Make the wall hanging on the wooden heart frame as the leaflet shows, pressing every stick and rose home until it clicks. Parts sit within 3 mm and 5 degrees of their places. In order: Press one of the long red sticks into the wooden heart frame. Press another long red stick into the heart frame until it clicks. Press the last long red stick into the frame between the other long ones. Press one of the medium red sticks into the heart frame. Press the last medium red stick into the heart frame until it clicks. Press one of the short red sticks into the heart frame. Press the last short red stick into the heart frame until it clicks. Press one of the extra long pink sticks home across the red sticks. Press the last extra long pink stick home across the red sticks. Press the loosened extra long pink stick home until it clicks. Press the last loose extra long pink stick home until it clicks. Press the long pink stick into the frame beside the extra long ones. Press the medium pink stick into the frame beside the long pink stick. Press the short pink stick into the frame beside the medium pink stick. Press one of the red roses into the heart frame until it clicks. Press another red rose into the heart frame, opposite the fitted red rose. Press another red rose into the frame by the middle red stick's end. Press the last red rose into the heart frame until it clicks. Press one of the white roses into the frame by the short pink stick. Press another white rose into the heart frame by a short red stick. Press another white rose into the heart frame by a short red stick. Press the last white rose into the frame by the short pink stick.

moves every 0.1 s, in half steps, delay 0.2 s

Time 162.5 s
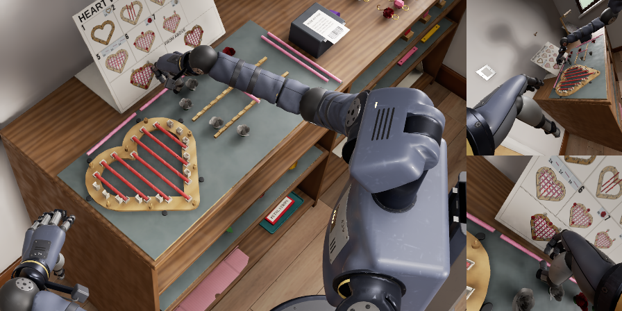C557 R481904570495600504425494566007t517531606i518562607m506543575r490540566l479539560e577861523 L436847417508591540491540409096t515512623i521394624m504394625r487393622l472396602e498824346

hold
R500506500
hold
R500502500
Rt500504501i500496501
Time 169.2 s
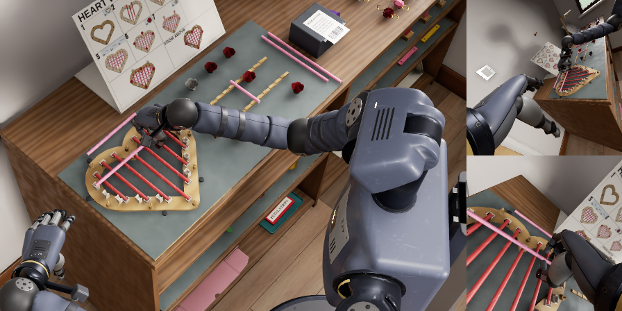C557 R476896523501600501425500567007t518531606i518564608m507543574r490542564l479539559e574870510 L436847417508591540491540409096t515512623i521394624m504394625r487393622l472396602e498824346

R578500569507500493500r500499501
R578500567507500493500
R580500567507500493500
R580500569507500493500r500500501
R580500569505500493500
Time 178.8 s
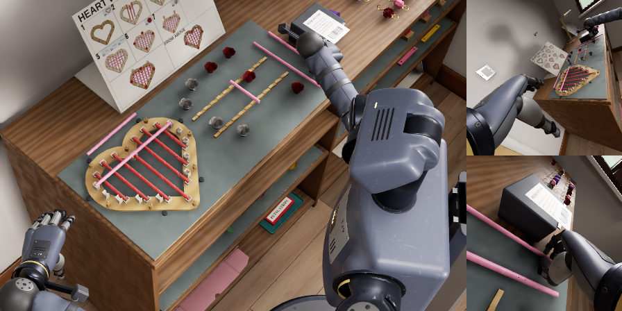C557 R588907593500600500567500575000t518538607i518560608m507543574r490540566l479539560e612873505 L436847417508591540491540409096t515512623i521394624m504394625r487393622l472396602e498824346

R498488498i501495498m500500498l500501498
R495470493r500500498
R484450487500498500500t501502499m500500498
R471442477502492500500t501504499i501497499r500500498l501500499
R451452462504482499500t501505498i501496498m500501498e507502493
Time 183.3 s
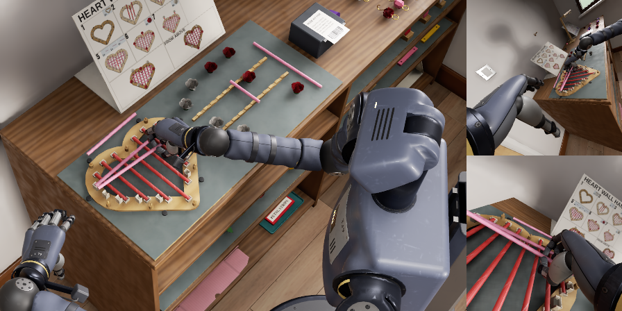C557 R476902516466594509432469567000t519539606i519556608m507545565r490542558l478541552e589879497 L436847417508591540491540409096t515512623i521394624m504394625r487393622l472396602e498824346

R502518500t504521486i504481486m500500499
R500516500
R500518500498500500500t504522485i505480485r500501499
R500522500
R500526500
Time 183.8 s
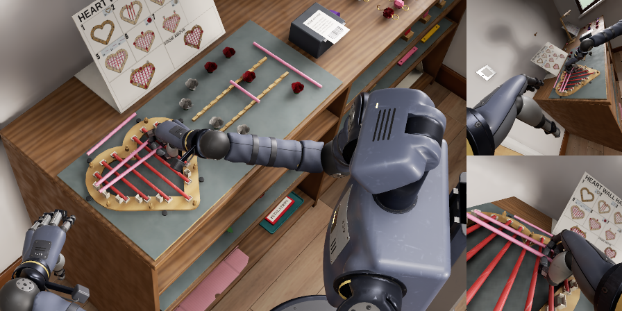C557 R476904516465593509433468567000t519539606i519556607m507545564r490543557l478541552e589879497 L436846416508591540491540409096t515512623i521394624m504394625r487393622l472396602e498824346

hold
Rt503521486i505479486m500500499l500500499
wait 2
R502528500
R502530500
R500532502
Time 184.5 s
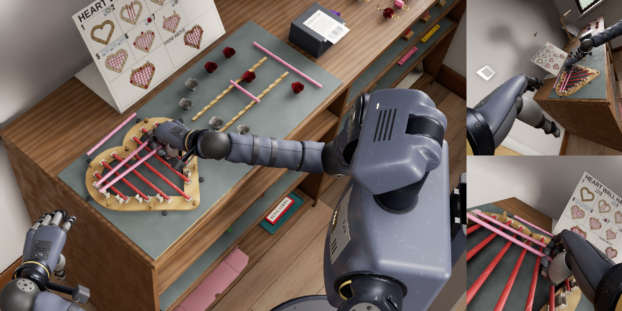C557 R476904515464593509433468566000t519539605i519557607m507545563r490543556l478541551e590879497 L437846416508591540491540409096t515512623i521394624m504394625r487393622l472396602e498824346

R500534502
hold
hold
R500524500t502516491i504483491
R502514500t500506497i501493497
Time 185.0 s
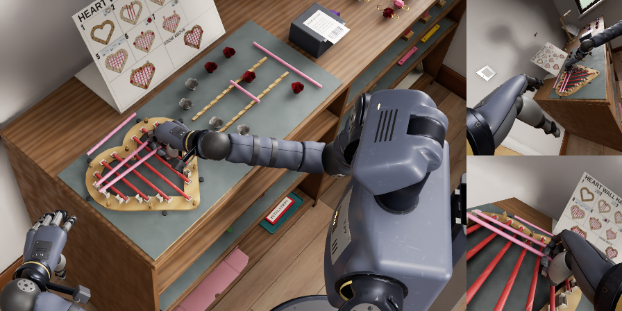C557 R476904515464593509433467566000t519540604i519557606m507545563r490543556l478541551e590879496 L437846416508591540491541409096t515512623i521394624m504394625r487393622l472396602e498824346

R500506500t500499500i500500501
R500502502t500497500i500501500
R502500500500500498500t501497502i500502500
R502496500t500498502
R500478500t500498502i500501500
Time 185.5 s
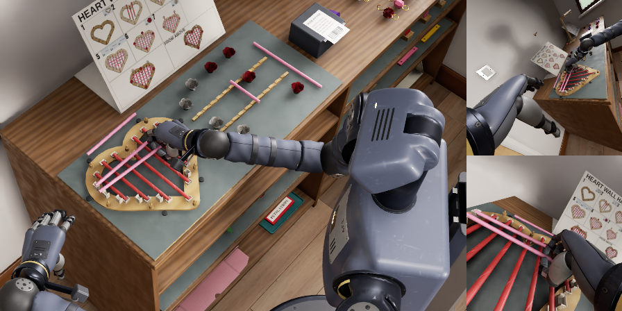C557 R476904515466594509432469567000t519537605i519558606m507545563r490543556l478541551e589879497 L436847417508591540491540409096t515512623i521394624m504394625r487393622l472396602e498824346

R496460499500500498500e487492516
R489468490496500487500t499499499i499502501m500499504r500498503l501499503
R479488480494498475500t499498499m500499506r500499503l500499503
R474500474493498470500t499497500r500498506l501498506
R472500473493498468500i500501500m499500506l500499504
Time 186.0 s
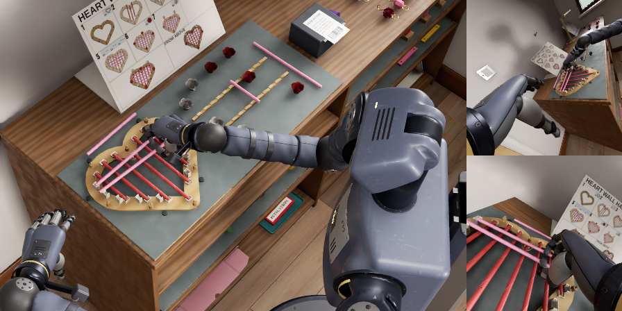C557 R475898514472596507430475567002t518535606i518560607m507544565r490542558l478541552e586878499 L436846417508591540491540409096t515512623i521394624m504394625r487393622l472396602e498824346

R474500474493498468500i500501500m499500506r500500504l500500502
R475500476493498470500t500499500r500500502l500500502
R486500486495498481500r500500502
hold
Rr500500502l501500502
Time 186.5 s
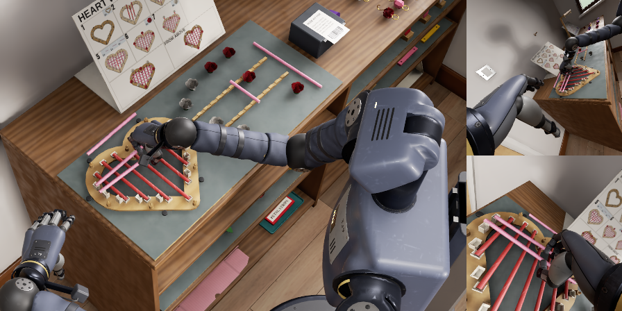C557 R469898507499600500425499567006t518532606i518562607m506544574r490541564l478539557e567874497 L436847417508591540491540409096t515512623i521394624m504394625r487393622l472396602e498824346

Rr500499501
R500500500502502502500r500499501
R504502503509504509500
R507504505517506519500
R509502509523506524500
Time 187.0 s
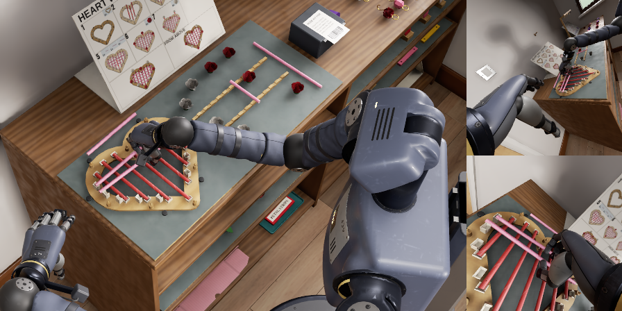C557 R469899507497600502426496567006t518532606i518562608m506544574r490540566l479539560e566874497 L436847417508591540491540409096t515512623i521394624m504394625r487393622l472396602e498824346

R509502509523506524500
R509504507523506522500
R507506505521506522500
R506512503514504514500
R502520500
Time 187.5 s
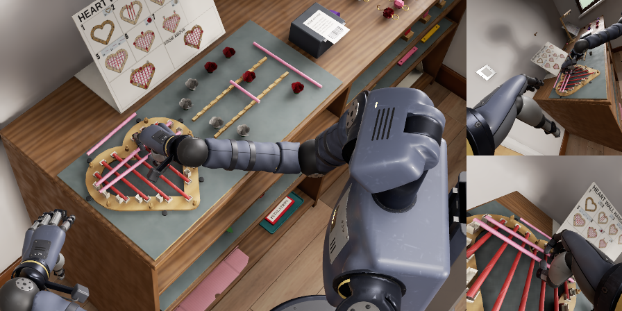C557 R470899510478595523434468568006t518532606i518562608m506544574r490540566l479539560e576878495 L436847417508591540491540409096t515512623i521394624m504394625r487393622l472396602e498824346

R500522502
R500516502
R500510500
hold
hold
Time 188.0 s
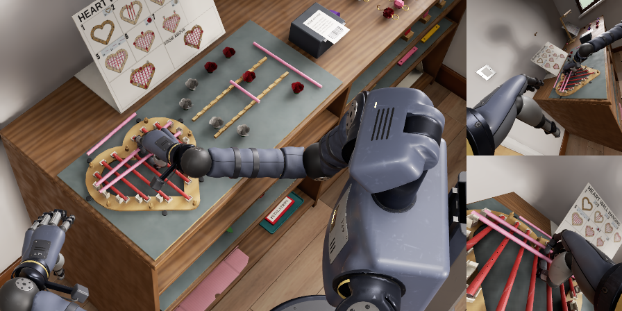C557 R471904511476594526435465567006t518532606i518562608m506544574r490540566l479539560e578879494 L436847417508591540491540409096t515512623i521394624m504394625r487393622l472396602e498824346

hold
Rt500505500i500495500
hold
hold
Ri501495500
Rt500500498i501496498
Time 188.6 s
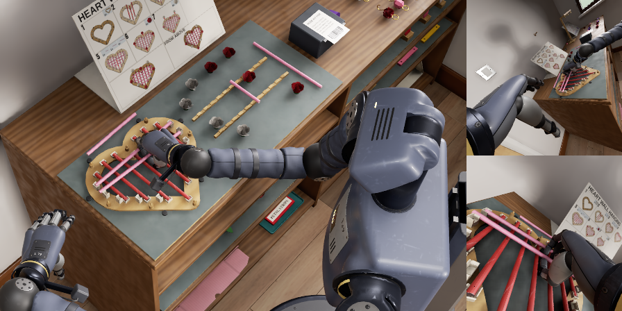C557 R470904511476594526435465567000t518536607i518559608m506544574r490540566l479539560e578879494 L436847417508591540491540409096t515512623i521394624m504394625r487393622l472396602e498824346

Rt501509493i502488493m500500498r500500498l500500498
Rt503518488i504483487m500500497r500500497
R502500500t503520487i504482487m500500497l501500497
R502492500t503521488i504481488m500500497r500500497
R500480500m500500497r500500497l501500498e496496512
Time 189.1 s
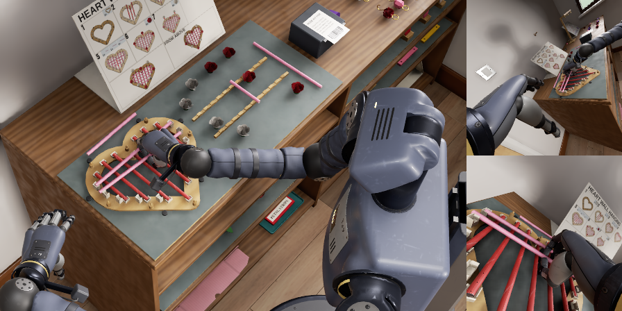C557 R471904511476594526435465567000t518538604i519555606m506544571r490540563l479539557e578879494 L436847417508591540491540409096t515512623i521394624m504394625r487393622l472396602e498824346

R500474500496496497500m500500497l500500498
R500474502491492493500i504481486m500500497r500500497l500500498
R506474501488492488500
R514476500490492488500m500500497r500500497l500500498
R514486498493494491500
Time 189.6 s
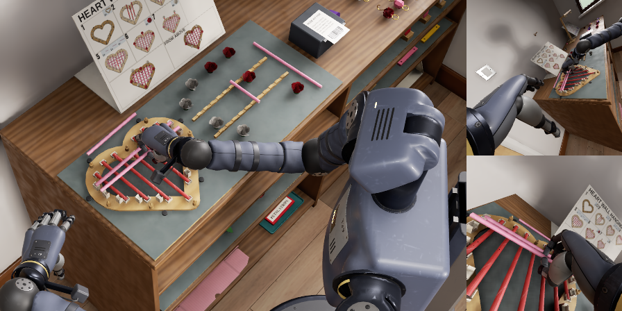C557 R471898511479596520431472566000t518538605i519555607m506544567r491540560l479539554e577877498 L436847417508591540491540409096t515512623i521394624m504394625r487393622l472396602e498824346

R508502499m500500497r499501498l500501498
R502510500
hold
R500504500m500501499r500501499l500501499
hold
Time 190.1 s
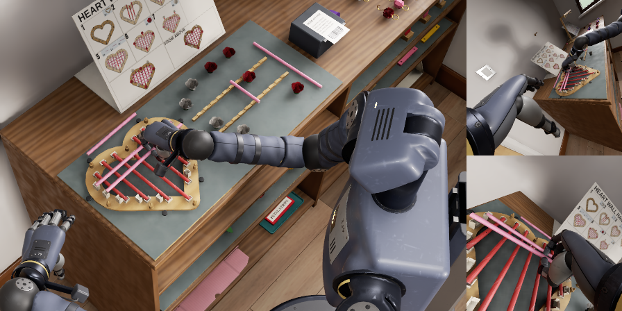C557 R473897510483597516428476565000t518538605i519555607m506544563r490541557l479540552e577876499 L436847417508591540491540409096t515512623i521394624m504394625r487393622l472396602e498824346

R502500500
Ri504481485r500502499l500501499
hold
R497504504499500504500
R495514507502502511500
R497520508504502513500
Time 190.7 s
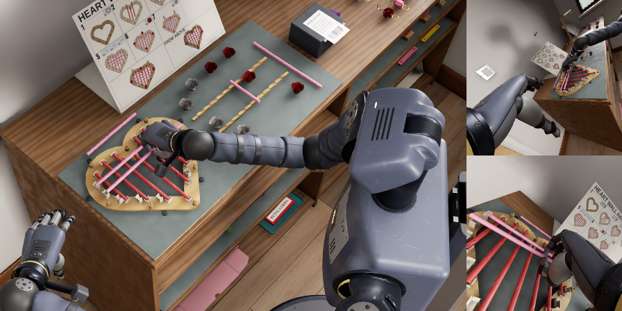C557 R473898511482597516428476565000t518538605i519555607m506545563r490543556l478542551e578877499 L436847417508591540491540409096t515512623i521394624m504394625r487393622l472396602e498824346

R498516502
R500514500
R500514500
R500516500
R500514500
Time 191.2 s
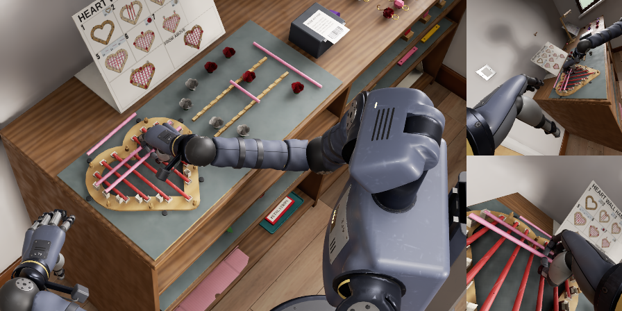C557 R472902512476596518430471565000t518538605i519555607m506545563r490543556l478542551e580878498 L436847417508591540491540409096t515512623i521394624m504394625r487393622l472396602e498824346

R500514500
R502514500
R502520500
R500524500
R502524500t503518489
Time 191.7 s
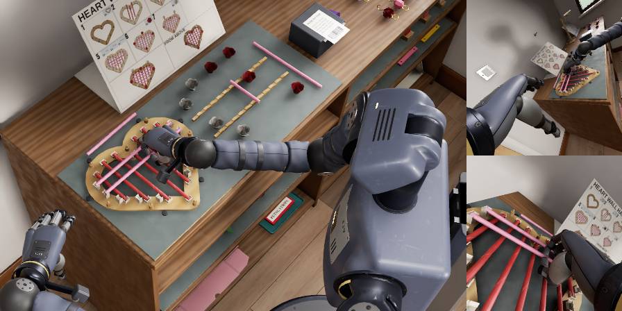C557 R472904512475595518431470565000t518539604i519555607m506545563r490543556l478542551e581878497 L436846416508591540491540409096t515512623i521394624m504394625r487393622l472396602e498824346

hold
hold
R502516500t502509496i502489494
R502508500t500500501i500499500
R502504500t500498500i500501500
R502500500t500497501i500502500
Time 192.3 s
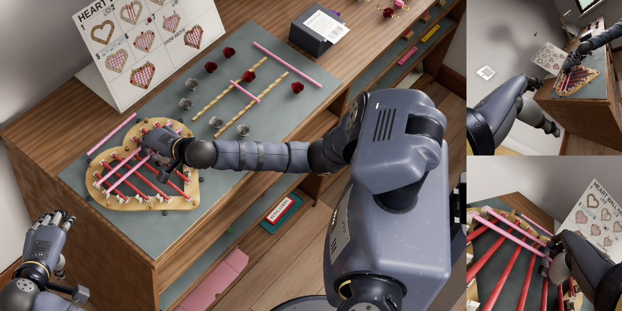C557 R472904512476595518430470565000t518538604i519557606m506545563r490543556l478542551e581878497 L436847417508591540491540409096t515512623i521394624m504394625r487393622l472396602e498824346

Rt500496501i500503500
R500496500
R500486500t500497501
R500474500t499497501
R500472500t500499500i500502500m500499504r500499502l500499501
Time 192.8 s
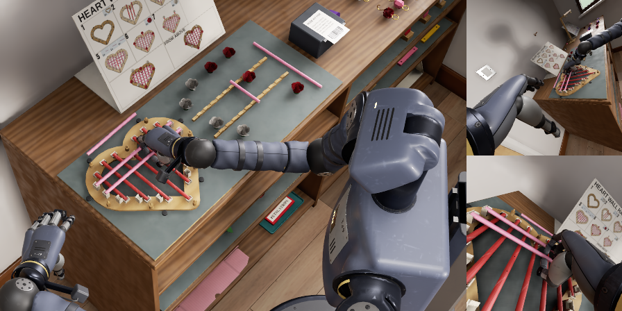C557 R472903511476596518430471565003t518534605i519560607m506545563r490543556l478542551e580878497 L436847417508591540491540409096t515512623i521394624m504394625r487393622l472396602e498824346

R500476500t499499500m500498507r500498506l501498505
R500486500t500499501i499502501m500498508r500499505l500498504
Rm500500506r500499503l501498504
Rt500498501m500501505r500498504l500499504
Rm500500502l501499504
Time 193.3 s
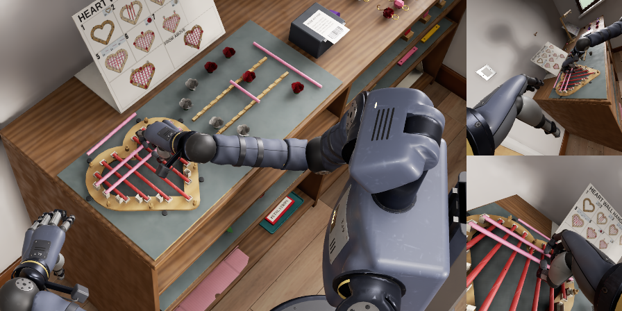C557 R472898512476596518430470565005t518532606i518562607m506542570r490541561l478540555e579877498 L436847417508591540491540409096t515512623i521394624m504394625r487393622l472396602e498824346

Rt500504500i501496500m500501502r500500505l500500503
R494496501497500495500i501495500
R484490499493500491500l500500501
R474490500487498482500t500502500i500495500m500500501e448484510
R466496499482498475500i500495500e430476509
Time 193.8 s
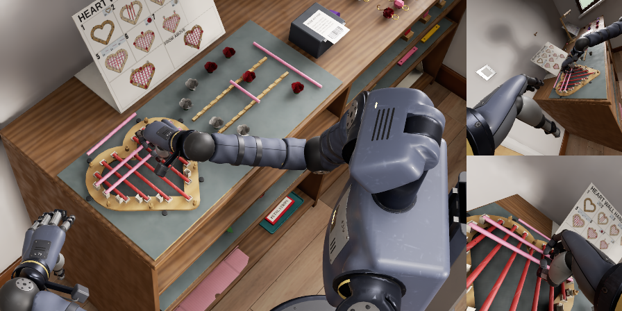C557 R471897511479597516429474566001t518535606i519559608m506544574r490540566l478539559e576877498 L436847417508591540491540409096t515512623i521394624m504394625r487393622l472396602e498824346

R454492499480498473500t500501500i500495500
R446492495482498475500t500502500i501495500
R464502496488498484500t500503500
R488516498t500503500
R502516500t500504500
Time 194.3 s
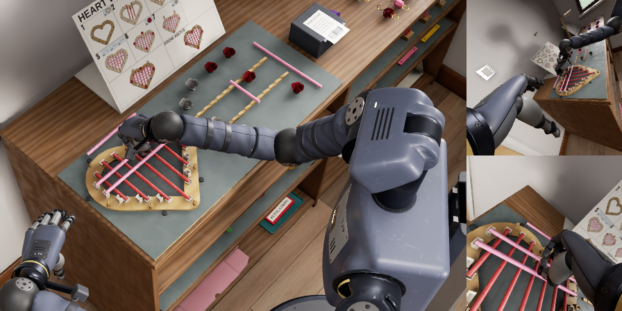C557 R461896510500600500425500567000t518538606i519552608m506543574r490540566l478539560e557870498 L436847417508591540492540409096t515512623i521394624m504394625r487393622l472396602e498824346

Rt500504500
Rt500502498i500497498r500500499
Rt500502498m500500497r500500497l501501498
Rl501500497
R500500500m500500497r500500497l501500497
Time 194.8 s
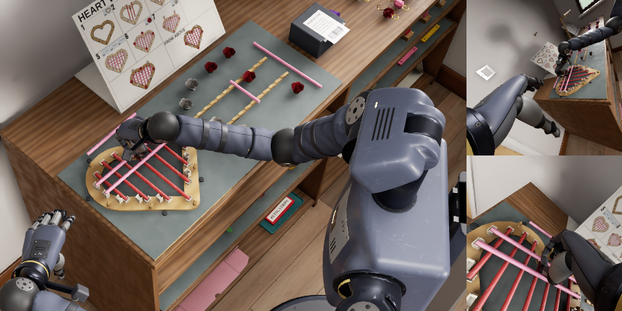C557 R461898510500600500425500566000t517540606i519551608m506543574r490540565l479539559e558870498 L436847417508591540491540409096t515512623i521394624m504394625r487393622l472396602e498824346

R500502500m500500497r500500497l500500498
R498506500m500500497
R498512500r499501498l500501499
R498514500l500501499
R500516500
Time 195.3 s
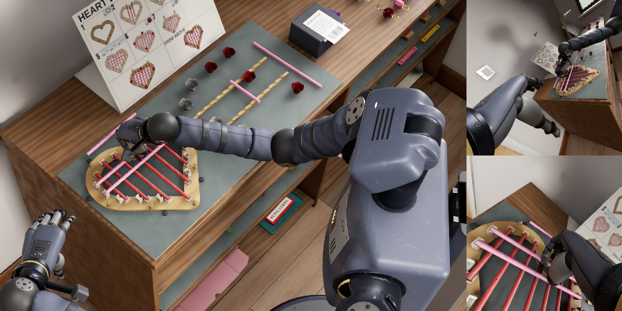C557 R460899510500600500425500566000t517540606i519551608m506544569r490540562l479539556e558870498 L436847417508591540491540409096t515512623i521394624m504394625r487393622l472396602e498824346

R500514500
R502514500
R502520500t502510495i502491495
R502522500t503518489i504484489m500500499r500500499l500500499
R502524498t504522485i505481485m500500497r500501498l500501498
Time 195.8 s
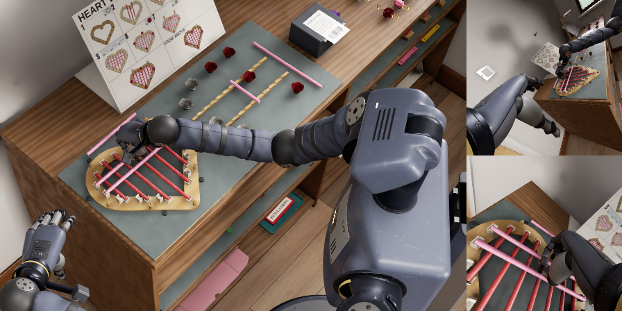C557 R460902510499600500425499566000t517540605i519551606m506544569r490541561l478540555e558870497 L436846417508591540491540409096t515512623i521394624m504394625r487393622l472396602e498824346

R502526498r500501497
Rm500500497l501501498
Rm500500497r500501498l500501498
Rm500501498r500501498
Rm500501498
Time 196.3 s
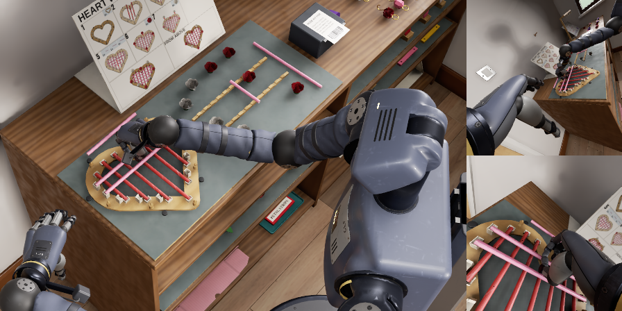C557 R460902511499600500425499567000t517540605i520550606m507544565r490542558l478542552e558871497 L437846416508591540491540409096t515512623i521394624m504394625r487393622l472396602e498824346

R502524500
R502510498l501500499
R502496498
R507484497502500500500
R517472493505500507500i505480485
R541470484512500514500
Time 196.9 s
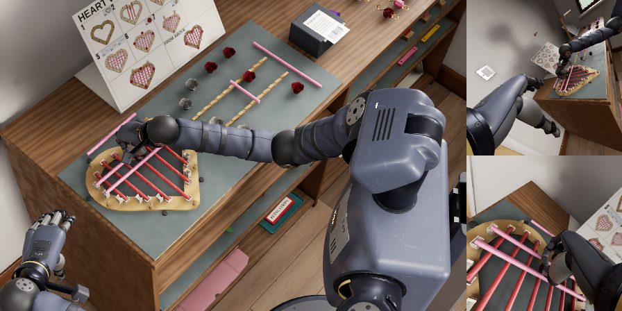C557 R460901510500600500425500567000t517541606i519550607m507545563r490543556l478542551e558871497 L436847417508591540492540409096t515512623i521394624m504394625r487393622l472396602e498824346

R556476479517500519500
R541498482512500514500t504522484i505481484
R515516492505500505500t504521485i505482485
R500518500502500500500
Rt503519487i504483487m500501499r500501499
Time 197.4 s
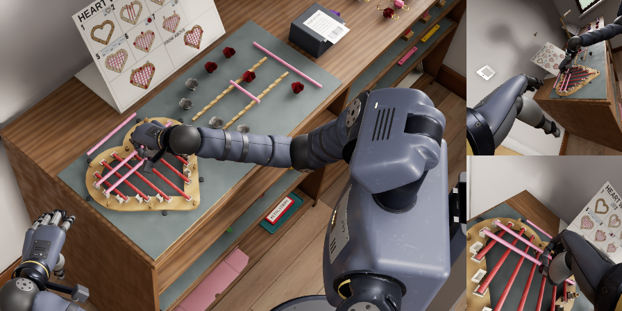C557 R469897507488599510426484566000t517541606i519550607m507545563r490543556l478542551e570876497 L436846417508591540491540409096t515512623i521394624m504394625r487393622l472396602e498824346

Rt502515490i503487490m500501498r500501498l499501498
Rt502510493i502491493m500501497r500501498
Rt501506495i501495496r500501498
Rt501501498i501500499m500501498r500501498l500501498
R500502500t500500499i500501500m500500502r500500501l501499501
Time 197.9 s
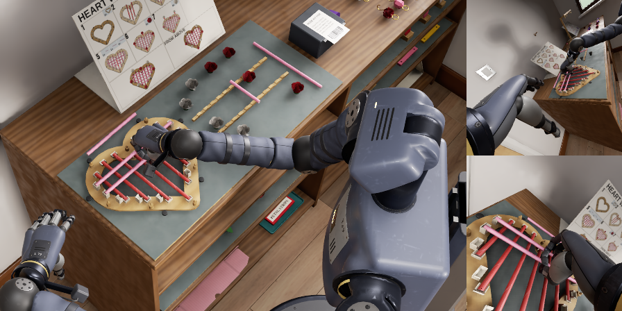C557 R469898507488599511426484566000t517540606i520550607m507546560r490544554l477543549e571876497 L436846417508591540491540409096t515512623i521394624m504394625r487393622l472396602e498824346

R500508500t500500499m500499504r500499503l502498503
R500514500m500498506r500498505l502497505
R500514500m500498505l501498504
R500514500t501504498i501496498m500499504r500499503l500499503
R500514500t502513492i503488492
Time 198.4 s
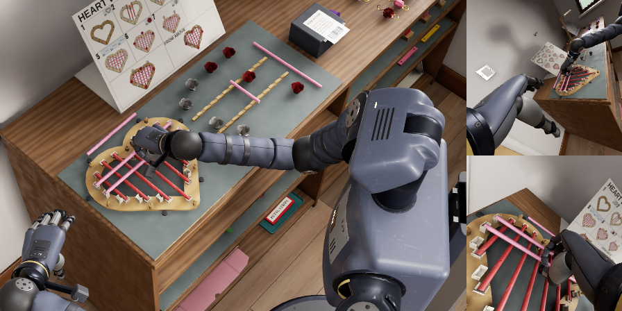C557 R469900507488599511426484566000t517539605i519552607m507545563r490543557l479541551e571876497 L436847417508591540491540409096t515512623i521394624m504394625r487393622l472396602e498824346

R500514498t503516490i504486490m500501499r500501499l500501499
R502518498t503516490i503486490m500500497r500501497
R500522498t504521485i505482486m500500497l500501498
R500524498t504521486m500501497r499501498l500501498
hold
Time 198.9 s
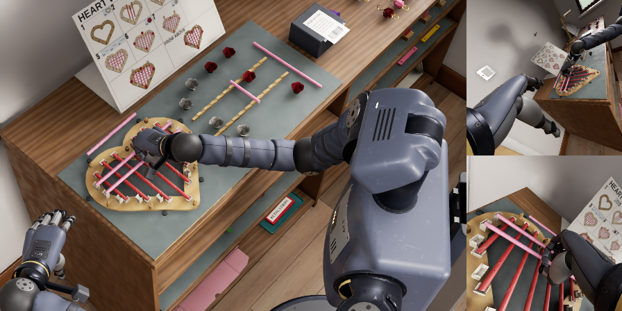C557 R469902507487599511427483566000t517540604i520551606m507544565r490543558l478541553e571876496 L436846417508591540491540409096t515512623i521394624m504394625r487393622l472396602e498824346

R502524500
Rt504521486r500500499e505500505
Rt504522486i504480486
hold
R500522500i504481487
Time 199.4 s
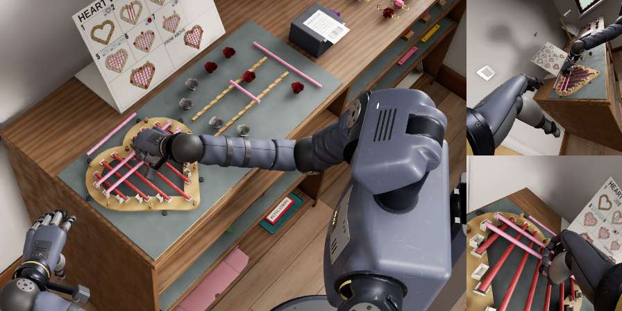C557 R469902507487599511427483566000t517541604i520551606m507545563r490543556l478542551e572876497 L437846416508591540491540409096t515512623i521394624m504394625r487393622l472396602e498824346

R500510500t503515492i503487492m500499503r500499502l500499501
R502496500t501501499i500501499m500498507r500499504l501498505
R511484510498502498500t501491502i499511501r500497507l501497506
R523474522500508500500t500489503i498512502r500498508l501498507
R544478541498520500500t500491502m500500502
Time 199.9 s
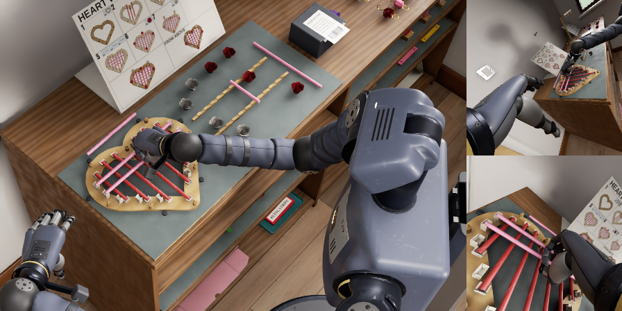C557 R469900508488599510427485566000t517540605i519554606m507543568r490541560l478540555e572876497 L436847417508591540492540409096t515512623i521394624m504394625r487393622l472396602e498824346

R564488559496530499500t500496500i499504501m499500505r500500502l500500502
R572496570496536499500r500500501l500500501
R575500575496538499500m500500502r500500501
R577500575496538499500m500500501e542502515
R578500573496538499500e540500514
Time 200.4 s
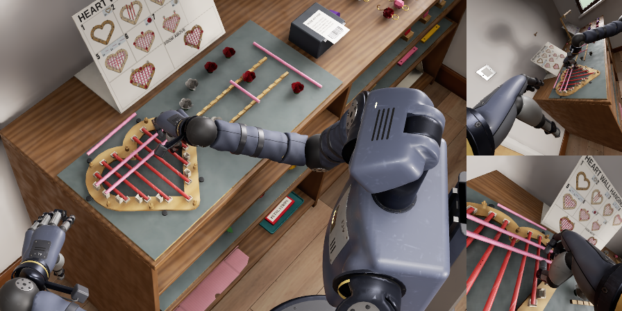C557 R486897523491599510447487584007t518531606i518564608m506543573r490540566l478539559e581877499 L436847417508591540491540409096t515512623i521394624m504394625r487393622l472396602e498824346

R576500573496538497500e535500510
R575500575496538497500e531498507
R575500575496538499500e529498507
R578500573496538499500e527498506
R578500573496538497500e523496508
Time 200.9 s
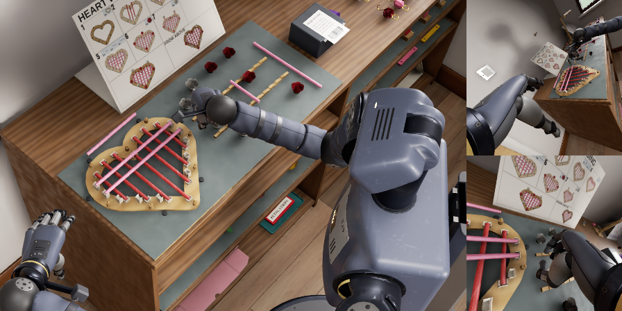C557 R504897541494599508476491597007t518531606i518564608m506543574r490540566l478539560e589877502 L436846417508591540491540409096t515512623i521394624m504394625r487393622l472396602e498824346

R576500573496538497500e519496509
R575502575496538497500e517496511
R575500575498538500500e514494512
R578500573498538500500
R578500573496538497500
